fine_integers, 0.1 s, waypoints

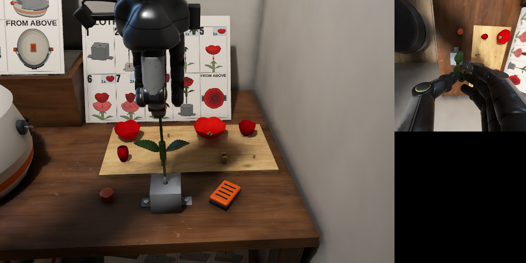R 687 -5 242, 10 3 -99, 96 26 11, 14, tips 0 -17 175, 30 12 177, 0 20 179, -30 13 177. Base. Camera 257 -170 482, 81 19 -55, 23 -97 1
68744,-537,24214,18667,24442,1307,1399,0,-1686,17495,3034,1245,17657,0,2043,17929,-3034,1266,17656,0,0,0

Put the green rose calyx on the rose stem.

68714,-471,24044,18558,24536,1292,9,0,-1153,17303,3034,1293,17646,0,987,17608,-3034,1314,17644,-49,0,1
